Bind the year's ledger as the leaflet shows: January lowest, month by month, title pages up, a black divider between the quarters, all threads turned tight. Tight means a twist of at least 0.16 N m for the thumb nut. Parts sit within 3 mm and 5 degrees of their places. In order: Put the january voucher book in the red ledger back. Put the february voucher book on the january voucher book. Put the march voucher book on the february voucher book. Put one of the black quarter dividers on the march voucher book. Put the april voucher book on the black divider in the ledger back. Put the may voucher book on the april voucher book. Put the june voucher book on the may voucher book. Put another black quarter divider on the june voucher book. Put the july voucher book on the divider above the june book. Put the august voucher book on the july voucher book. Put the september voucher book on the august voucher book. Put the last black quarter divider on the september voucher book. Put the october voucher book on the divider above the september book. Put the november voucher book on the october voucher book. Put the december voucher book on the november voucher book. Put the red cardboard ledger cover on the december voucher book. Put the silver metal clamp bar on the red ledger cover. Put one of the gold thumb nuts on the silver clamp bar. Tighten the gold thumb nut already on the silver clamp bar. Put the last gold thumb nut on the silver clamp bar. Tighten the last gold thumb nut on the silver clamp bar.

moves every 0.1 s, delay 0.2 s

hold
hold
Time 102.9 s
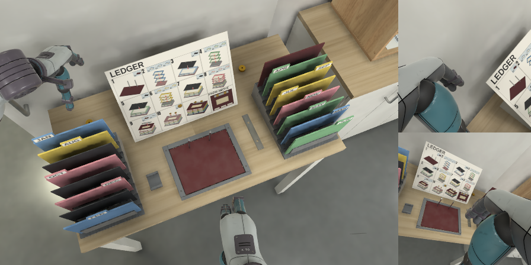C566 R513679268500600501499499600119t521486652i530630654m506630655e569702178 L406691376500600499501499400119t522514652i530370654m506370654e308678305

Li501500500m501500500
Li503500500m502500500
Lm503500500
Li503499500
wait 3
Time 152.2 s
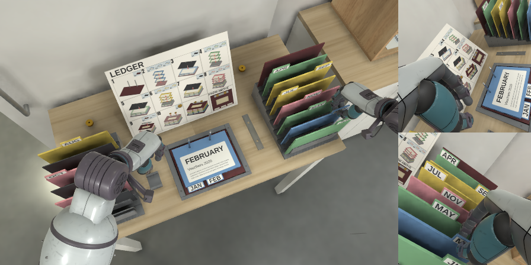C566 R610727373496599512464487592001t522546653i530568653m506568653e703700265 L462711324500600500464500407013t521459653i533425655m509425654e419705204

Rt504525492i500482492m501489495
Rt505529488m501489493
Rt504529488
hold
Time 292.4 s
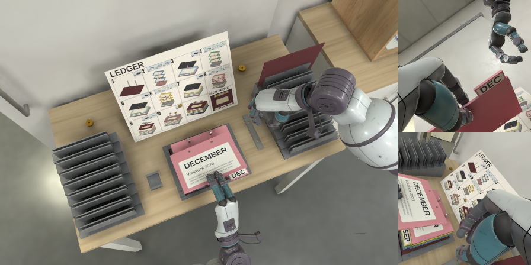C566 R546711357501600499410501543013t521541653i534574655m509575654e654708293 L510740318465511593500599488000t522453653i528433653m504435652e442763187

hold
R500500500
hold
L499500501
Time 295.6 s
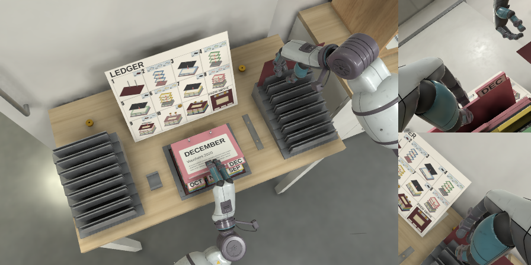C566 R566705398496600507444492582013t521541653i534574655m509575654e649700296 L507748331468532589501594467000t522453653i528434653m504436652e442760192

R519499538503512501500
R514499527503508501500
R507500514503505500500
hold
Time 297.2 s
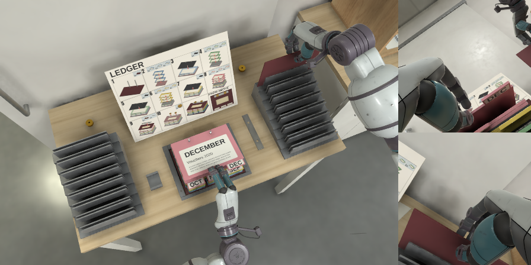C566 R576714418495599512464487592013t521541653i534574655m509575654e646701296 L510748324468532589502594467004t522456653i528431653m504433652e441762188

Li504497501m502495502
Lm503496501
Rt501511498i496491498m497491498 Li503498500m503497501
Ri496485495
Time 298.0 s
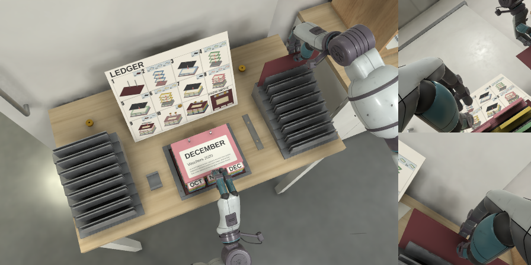C566 R576714418495599512464487592000t522546653i531566653m506567653e646701296 L511748322468532589501594467013t522459653i534425654m508426654e441762188

Rm500492497
Ri500483491m501492497
Rm501492496
hold
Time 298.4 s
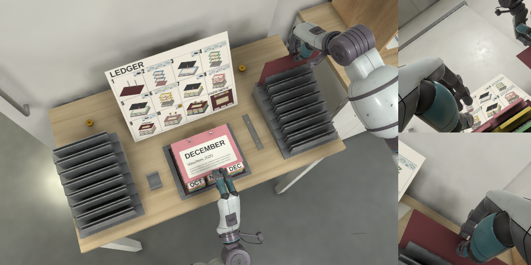C566 R576714418495599512464487592000t521546654i530565652m505566653e646701296 L511748322468532589501594467013t522459653i534425654m509426654e441762188

hold
hold
R500490501 L497495498497499498500
R500478501 L493489495493498496500
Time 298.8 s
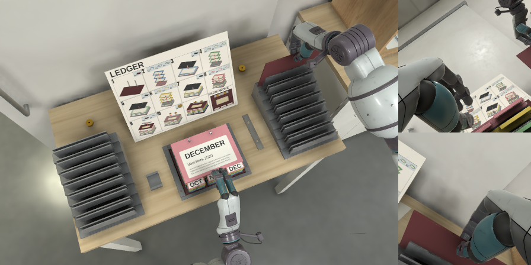C566 R576714418495599512464487592000t521545654i526564651m506565653e645701296 L511748322468532589501594467013t522459653i534425654m509426654e441762188

R496461499 L488479492489498494500e489487502
R489453495501501500500 L484474490486497493500e486482505
R473463489 L481471489484496492500e486479507
R457483483 L481472489483496491500e488480509
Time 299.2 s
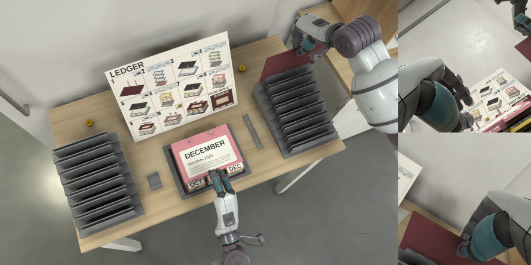C566 R575704418495599512464487592000t521545655i526564651m506565653e644697297 L507743320468543584508590457013t522459653i534425654m509426654e439760188

R447498480 L481472490483496491500e489478512
R446501481 L481473491483496492500e489477513
R446499480 L480472491482498493500e488474513
R448499479 L479473492482500493500e487472511
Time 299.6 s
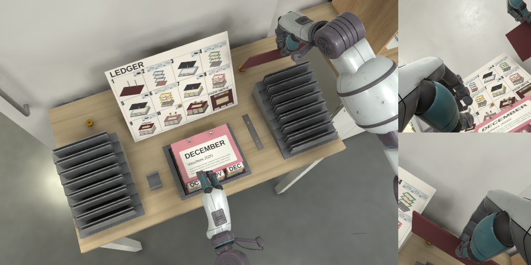C566 R555697410495599512465487593000t521544655i526562650m506563652e634694299 L499732314471568568523573436013t522459653i534425654m509426654e432749192

R447500478 L478475495482502494500e485469509
R448500477501499500500 L477477499482504495500
R453502470504499502500e490508500 L476481503483507496500
R462505462509500503500e508518497 L477483505484510496500
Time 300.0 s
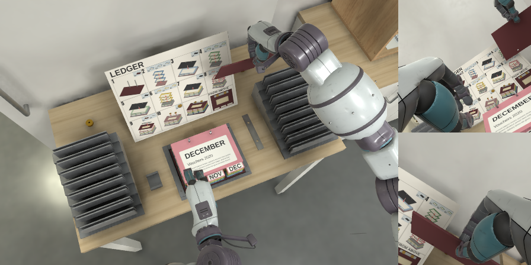C566 R533697401495599513464486592000t521544655i526562650m506563652e623694300 L490722311479585549527553420013t522459653i534425654m509426654e426737196

R478508454513499505500e526529494 L478486508485512498500
R491509450516499507500e538535491 L479488510487514499500
R501512449517499507500e543536488 L480492511488515499500
R502513449517499507500e540534486 L480494513489516499500
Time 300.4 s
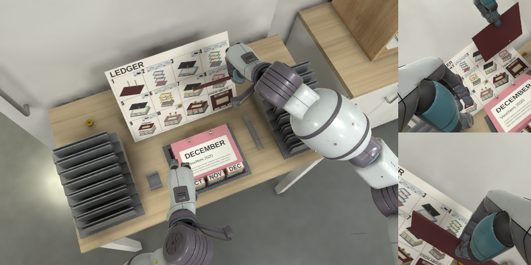C566 R522699384489595530465468588000t521544655i526562650m506563652e632704298 L481717313489594532514533407013t522459653i534425654m509426654e420725195

R501513451517498507500e534532485 L479494514490516499500
R499515453517498507500e529533484 L478496514490516499500
R499518455517499507500e524534483 L479495514490516499500
R500519457517500507500e520534482 L480495514490516499500
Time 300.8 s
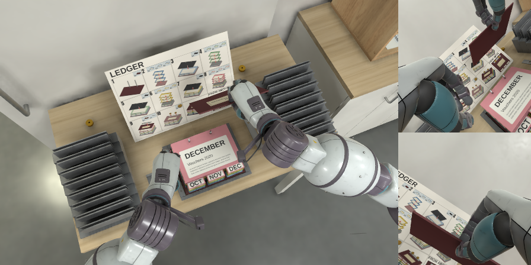C566 R522704364479583552468444576000t521544655i526562650m506563652e646718292 L473714318496598519492518402013t522459653i534425654m509426654e418718196

R499522459517499506500e516536480 L481495513490515500500
R498524462518499506500e513538479 L482495513491515500500
R496527464518499506500e509540477 L485496510492512500500
R496530465518500507500e506541476 L489498507494508500500
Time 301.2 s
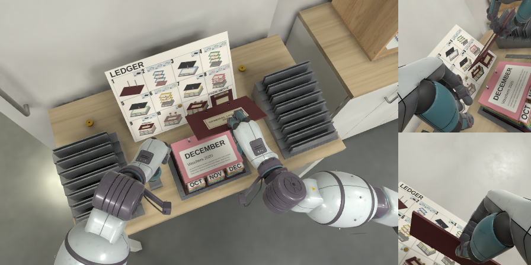C566 R521712348471565570474424560000t521544655i526562650m506563652e654733284 L465712322499600505470505405013t522459653i534425654m509426654e419712202

R495531467519500507500e504540474 L495497504497504500500
R494533469519500507500e502540473
R493535471519500506500e499538472
R492537472519500506500e497536473
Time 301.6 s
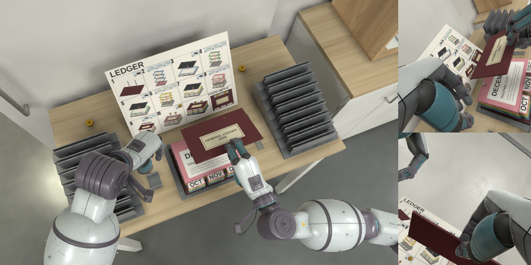C566 R519723334466542584482409538000t521544655i526562650m506563652e656749274 L462711324500600500463500407013t522459653i534425654m509426654e421709206

R493537473518500506500e496532475
R493535475517499506500e494527479 L500501500
R494528480515499505500e494520485
R496520486511500503500e494513491
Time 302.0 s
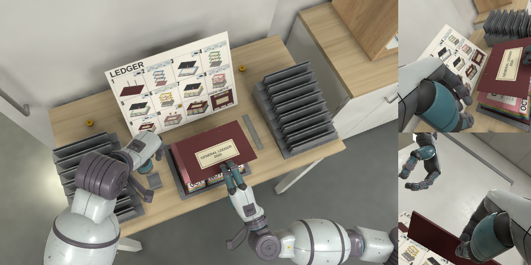C566 R516736323462517591490402515000t521544655i526562650m506563652e654762264 L462711324500600500463500407013t522459653i534425654m509426654e421709205

R498511493506500502500
hold
hold
hold
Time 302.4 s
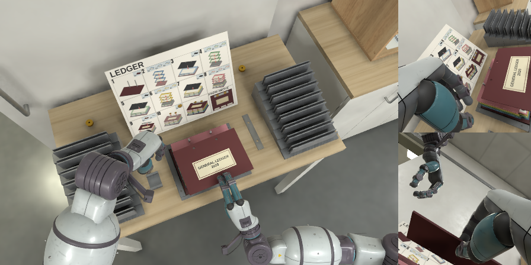C566 R515741319461507592494400505000t521544655i526562650m506563652e653766262 L462711324500600500463500407013t522459653i534425654m509426654e421709205

R500500501
hold
R500500501
R500500502
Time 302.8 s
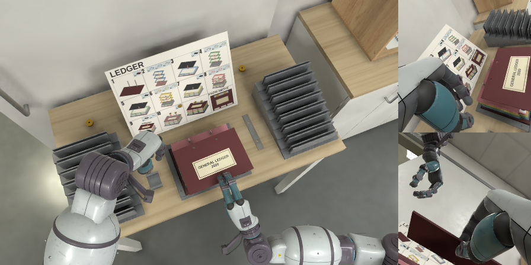C566 R515741319461507592494400505000t521544655i526562650m506563652e653766262 L462711324500600500463500407013t522459653i534425654m509426654e421709205

hold
hold
hold
R500499499498501499500
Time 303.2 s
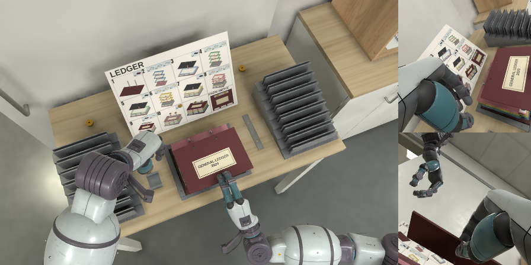C566 R515741320461507592494400505000t521544655i526562650m506563652e653766262 L462711324500600500463500407013t522459653i534425654m509426654e421709205

R499498499496501498500
R499496498493501497500
R498496498491501497500
R499496498492501498500
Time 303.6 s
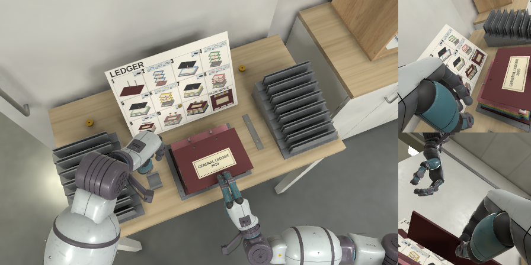C566 R514741320463513592491401510000t521544655i526562650m506563652e653766262 L462711324500600500463500407013t522459653i534425654m509426654e421709205

R499497499494501498500
hold
hold
hold
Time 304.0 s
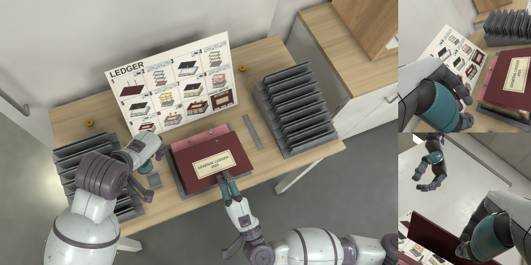C566 R514740319464522591488403520000t521544655i526562650m506563652e652766262 L462711324500600500463500407013t522459653i534425654m509426654e421709205

hold
hold
hold
R500499499
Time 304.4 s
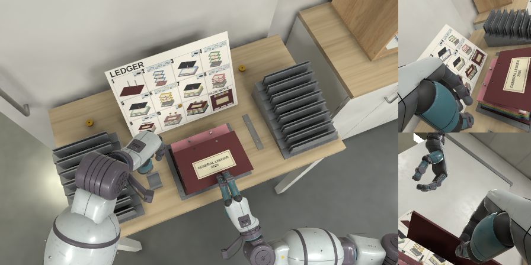C566 R514740319464522591488403520000t521544655i526562650m506563652e652766262 L462711324500600500463500407013t522459653i534425654m509426654e421709205

hold
hold
R500500500
R500500501
R498500506e497497503
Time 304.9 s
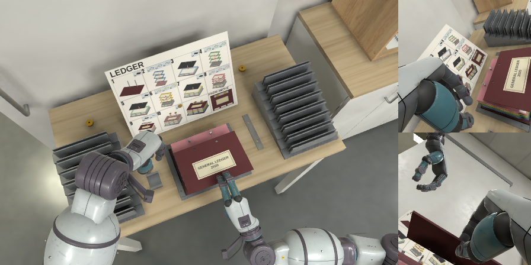C566 R514740319464522591488403519000t521544655i526562650m506563652e652766262 L462711324500600500463500407013t522459653i534425654m509426654e421709205

R495500512499500500500e495496506
R492500519e492495507
R491501523499500500500e490496508
R492501521499500501500e491496507
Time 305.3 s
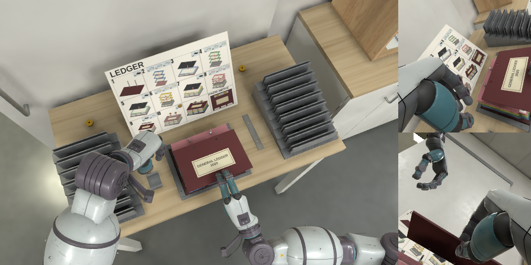C566 R513740322465523591489403520000t521544655i526562650m506563652e650765263 L462711324500600500463500407013t522459653i534425654m509426654e421709205

R494502515
R497503508
R499507502
R500510499
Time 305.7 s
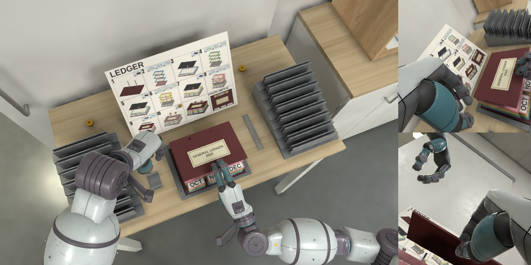C566 R510741330465524590489403521000t521544655i526562650m506563652e647764265 L462711324500600500463500407013t522459653i534425654m509426654e421709205

R500511499
R500511500
R500509500500500500500
R500505500
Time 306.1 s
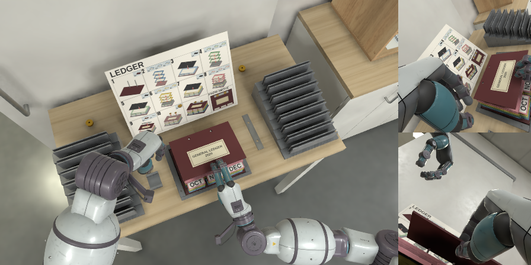C566 R510745330464524590489403522000t521544655i526562650m506563652e647766264 L462711324500600500463500407013t522459653i534425654m509426654e421709205

hold
hold
R500499500496500498500
R500499501492500497500
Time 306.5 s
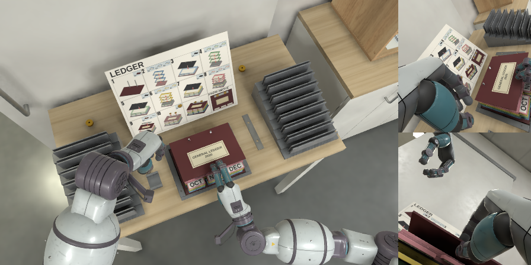C566 R510747330464524590489403522000t521544655i526562650m506563652e647766263 L462711324500600500463500407013t522459653i534425654m509426654e421709205

R500497502488500495500e502491508
R500497502486499494500
R499496502487499494500
R499499500490499496500
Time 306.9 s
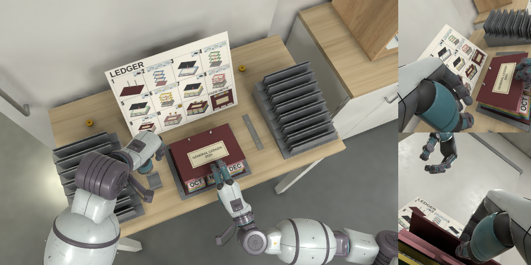C566 R510747331466535587485406531000t521544655i526562650m506563652e647765265 L462711324500600500463500407013t522459653i534425654m509426654e421709205

R500498500495500498500
R500499500
hold
R500500500499500500500
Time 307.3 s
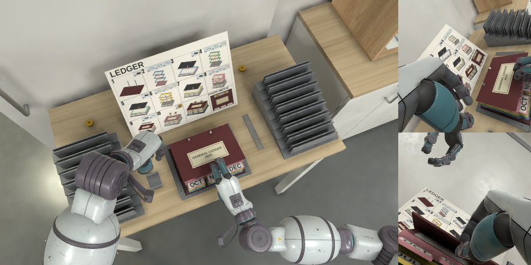C566 R509747331467548581479412544000t521544655i526562650m506563652e647762267 L462711324500600500463500407013t522459653i534425654m509426654e421709205

hold
hold
Rt502513497i501498500m500502501
R501501499t501505499i501499500m500501500
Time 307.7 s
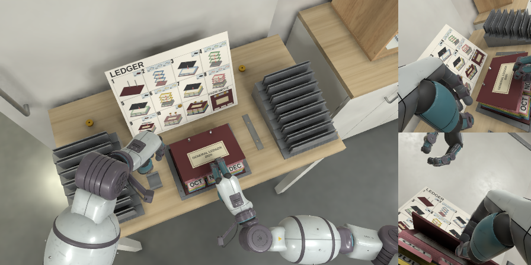C566 R509747331467549581479413544000t521544655i526562650m506563652e647762267 L462711324500600500463500407013t522459653i534425654m509426654e421709205

R501501498t500499500i500500499
R502500496i500499499
R504499488t500499500i499500500
R509498481499500499500i499501500m500501500e508501497
R515491480495501498500t500498499i500506501m500504500e512495500
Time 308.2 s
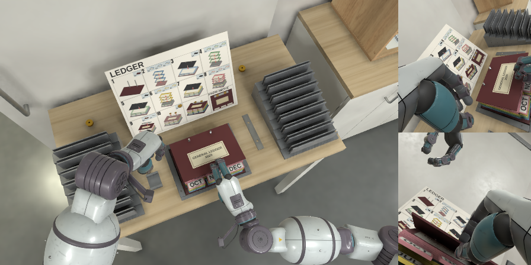C566 R510747329467549581479413544003t521541655i526564650m506564652e648762266 L462711324500600500463500407013t522459653i534425654m509426654e421709205

R522481486491501497500t500496499i500507501m500505501e514487506
R525471496486502496500i502509502m501506501e514478513
R528468504483502494500t500499499i503508503m502506502e512471519
R528463508481502493500t500502499i505507503e509466522
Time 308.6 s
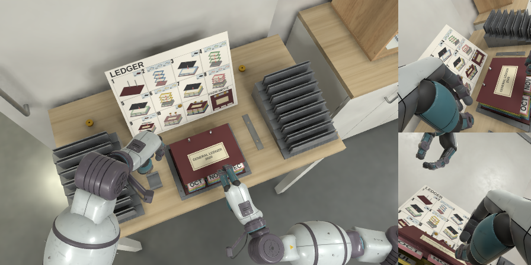C566 R518741323470559575477419554012t521538654i526571651m506569653e654758268 L462711324500600500463500407013t522459653i534425654m509426654e421709205

R528465508481501492500t500503499i505504502m502503501e508465522
R526466510481499492500e509462522
R525469514482497491500i503499500m501501500e511461520
R522473518483494491500e513461516
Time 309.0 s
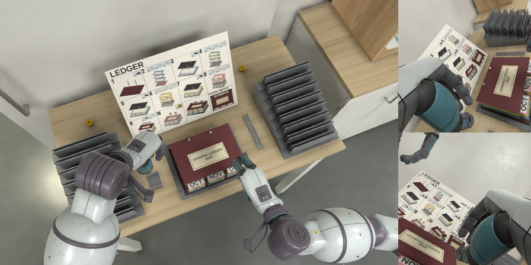C566 R530727325478579557470439573015t521540653i532577654m509574654e658744277 L462711324500600500463500407013t522459653i534425654m509426654e421709205

R519477520485491491500i501498500
R515483522487488491500i500498500
R511488523488486492500
R509492525490485493500
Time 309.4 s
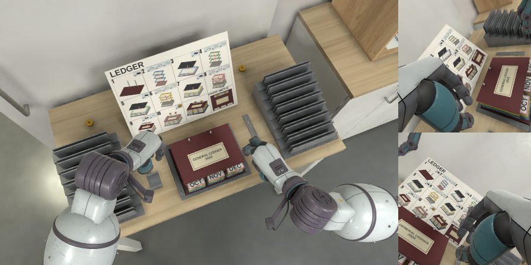C566 R538719331484590540457457579014t521541653i534576654m509574654e662732282 L462711324500600500463500407013t522459653i534425654m509426654e421709205

R507493525491484493500
R506494525491483493500
R506494526491483493500
R506495526491484494500
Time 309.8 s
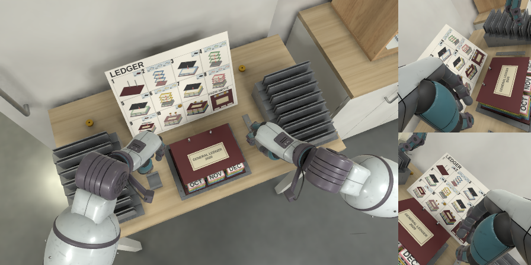C566 R541715340488596523436474572014t521541653i533575654m509574654e665722284 L462711324500600500463500407013t522459653i534425654m509426654e421709205

R506495525491484493500
R505496524492484493500
R504495523492485493500
R504496519494488494500
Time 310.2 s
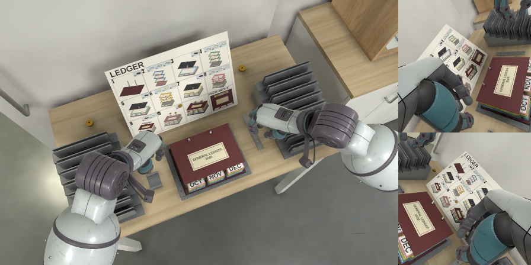C566 R544713351495600507417492554014t521541653i533575654m509574654e659713290 L462711324500600500463500407013t522459653i534425654m509426654e421709205

R503496514496491496500
hold
R501499502499499500500
hold
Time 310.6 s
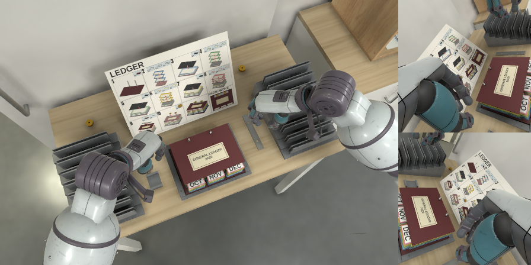C566 R546711357500600500410500543014t521541653i533575654m509574654e653710293 L462711324500600500463500407013t522459653i534425654m509426654e421709205

hold
hold
Rt500495501i500508502m500497497
Rt500478503i498526504m498484482
Rt500459501i495540502m498479461
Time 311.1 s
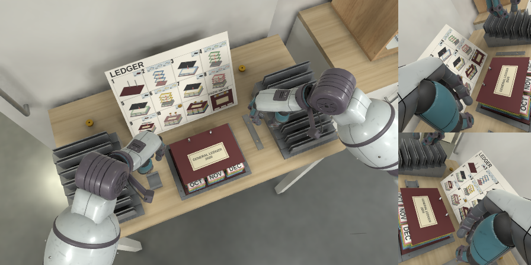C566 R546712357500600500410500543015t521540653i533576655m509574654e653710293 L462711324500600500463500407013t522459653i534425654m509426654e421709205

Rt501454498i492541498m500486451
Rt500466496i493531495m501497460
Rt500482496i492516495m501501478
Rt500493498m501500491
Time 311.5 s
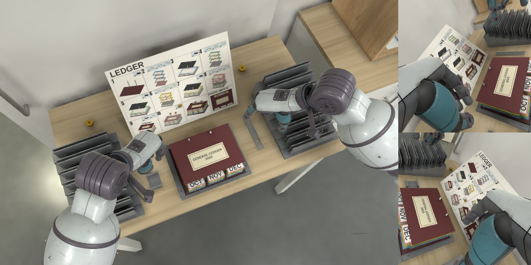C566 R546711357500600500410500543076t522493654i526623655m508554602e653710293 L462711324500600500463500407013t522459653i534425654m509426654e421709205

Ri497502499
hold
Lt499503501i500495502m500501499
Lt499516503i498480504m499512488
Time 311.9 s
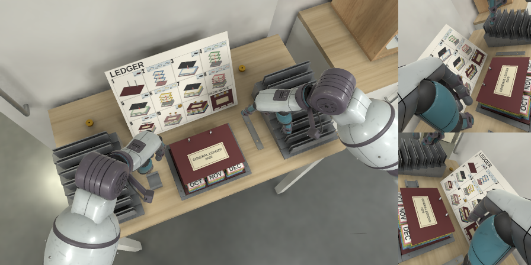C566 R546712357500600500410500543084t521486652i521626654m509554593e653710293 L462711324500600500463500407013t522459653i534425654m509426654e421709205

Lt499535503i495463503m499522466
Lt501542500i492457498m499516451
Lt501539495i493465494m501506456
Li493481495m501500475
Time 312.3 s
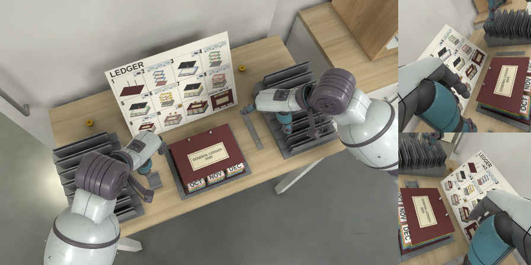C566 R546712357500600500410500543086t522486652i521629653m509554593e653710293 L462711324500600500463500407051t521490657i529390658m507446621e421709205

Lt500512497i495492497m501501491
Lm500500495
hold
B504500500
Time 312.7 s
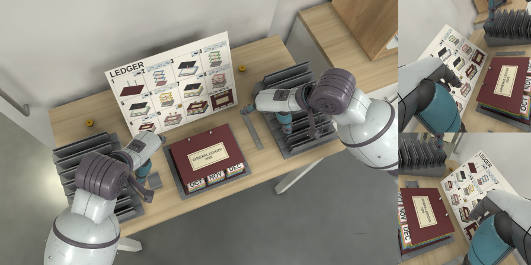C566 R546712357500600500410500543086t522486652i521629653m509554593e653710293 L462711324500600500463500407085t521514652i522371653m508446595e421709205

B515500500
B531500500
B542500500
B543500500
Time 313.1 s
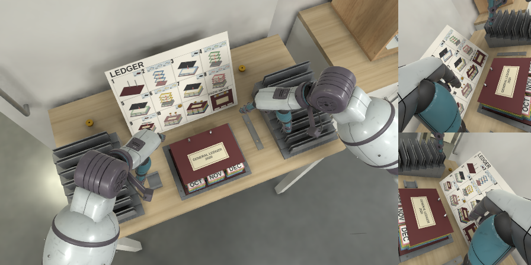C566 R545710358500600500410500543086t522486652i521629653m509554593e652710295 L461710326500600501463500407085t522514652i522371653m508445593e420709207

R498504505 B532500500
B515500500
hold
hold
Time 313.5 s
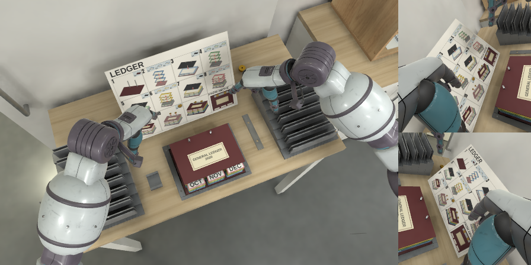C566 R538714377501600499410501543086t522486652i521629653m509554593e646710310 L454714344500600499463499407085t522514652i522371653m508445593e414709222

R502496496501500500500
R499504503
hold
hold
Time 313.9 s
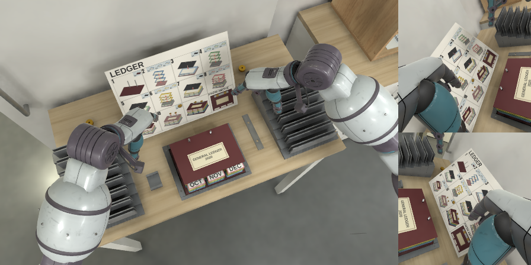C566 R540710373500600500410500543086t522486652i521629653m509554593e646709310 L456710340500600500463500407085t522514652i522371653m508445593e414709223

hold
hold
hold
hold
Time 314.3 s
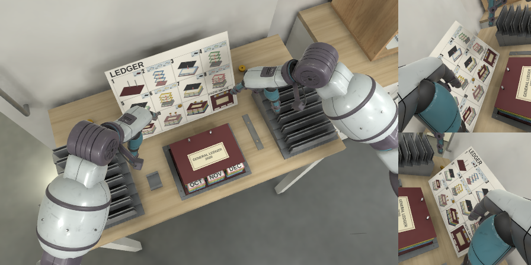C566 R539711374500600500410500543086t522486652i521629653m509554593e646710310 L455711341500600500463500407085t522514652i522371653m508445593e414709223

R500509502500498500500t500508502i500497501 Lt500498501i500509502
R502515500500496500500t500511502i500494502 Lt500494501i500513502
R503520499500495500500t500514501i500491502 Lt500491501i500514501
R503521500500494500500t500512500i500490501 Lt500489501i500512500
